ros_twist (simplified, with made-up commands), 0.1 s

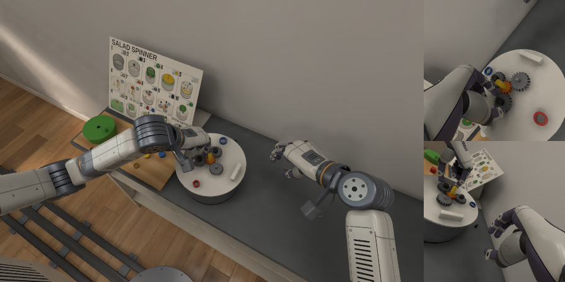R 579 -207 199, 17 30 -94, 47 81 35, 27, tips 15 26 124, 24 68 126, 6 68 125, -9 40 66, -21 39 60. L 515 20 155, 0 0 -100, -94 34 0, 12, tips 15 -28 125, 15 -66 126, 6 -43 74, -10 -40 66, -22 -39 59. Base. Camera 241 -194 753, 47 29 -83, 49 -87 -2

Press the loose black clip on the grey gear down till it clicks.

right_twist: {linear: {x: 0.000, y: 0.000, z: 0.000}, angular: {x: 0.00, y: 0.00, z: 0.00}}
right_gripper: {position: 0.026}
right_thumb: {thumb_x: 0.000, thumb_y: 0.000, thumb_z: 0.000}
right_index: {index_x: 0.000, index_y: 0.000, index_z: 0.000}
right_middle: {middle_x: 0.000, middle_y: 0.000, middle_z: 0.000}
right_ring: {ring_x: 0.000, ring_y: 0.000, ring_z: 0.000}
right_little: {little_x: 0.000, little_y: 0.000, little_z: 0.000}
left_twist: {linear: {x: 0.001, y: 0.000, z: -0.011}, angular: {x: 0.00, y: 0.00, z: 0.00}}
left_gripper: {position: 0.012}
left_thumb: {thumb_x: 0.000, thumb_y: 0.000, thumb_z: 0.000}
left_index: {index_x: 0.000, index_y: 0.000, index_z: 0.000}
left_middle: {middle_x: 0.000, middle_y: 0.000, middle_z: 0.000}
left_ring: {ring_x: 0.000, ring_y: 0.000, ring_z: 0.000}
left_little: {little_x: 0.000, little_y: 0.000, little_z: 0.000}
cmd_vel: {linear: {x: 0.000, y: 0.000}, angular: {z: 0.00}}
